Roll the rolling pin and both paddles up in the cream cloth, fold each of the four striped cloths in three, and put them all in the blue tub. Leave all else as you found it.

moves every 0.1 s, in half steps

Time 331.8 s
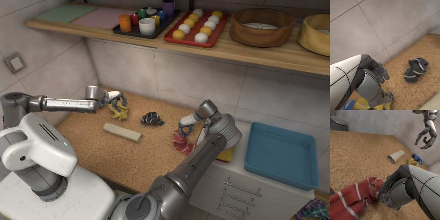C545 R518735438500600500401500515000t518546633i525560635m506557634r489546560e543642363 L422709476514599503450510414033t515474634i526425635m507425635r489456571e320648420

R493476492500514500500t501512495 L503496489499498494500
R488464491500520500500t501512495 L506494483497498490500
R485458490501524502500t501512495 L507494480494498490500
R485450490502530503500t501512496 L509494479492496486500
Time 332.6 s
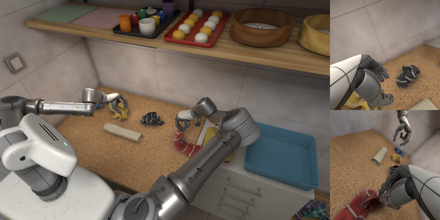C545 R512718435498600501413498549000t518546633i525560635m506557634r489546560e551623352 L426708469530595496455510411040t514477634i526421635m507421635r489456571e316651417

R487448485503532505500t501512495 L511494475493496483500
R487448485503532505500t501512495 L511496475493496483500
R488450484505532504500t501512495 L511494475491496484500
R488450484505532504500t501512495 L511496475490496483500
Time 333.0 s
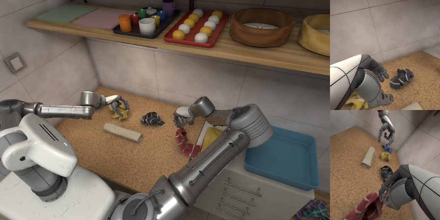C545 R509707433496600504427494568000t518546633i525560635m506557634r489546560e554613345 L428707464541591491459510409040t514477634i526421635m507421635r489456571e313654415

R487452482506532506500t501512495 L511496475490496483500
R487452482506532506500t501512495 L511498475491498484500
R489452481506532506500t501512495 L511496475493498483500
R489452481507530508500t501512495 L511496475492496482500
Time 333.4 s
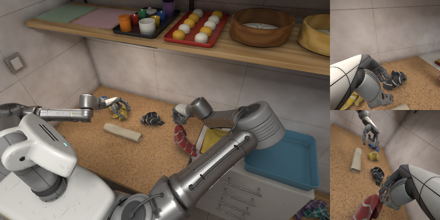C545 R507698430493599509445489583000t518546633i525560635m506557634r489546560e556605338 L431706459552584487462509408040t514477634i526421635m507421635r489456571e311658412

R489452481507530508500t501512495 L511496475490496483500
R489454481508530507500t501512495 L513498474490496483500
R489452481508532507500t501512495 L513498474491496480500
R489452481508530507500t501512495 L515498473491496480500
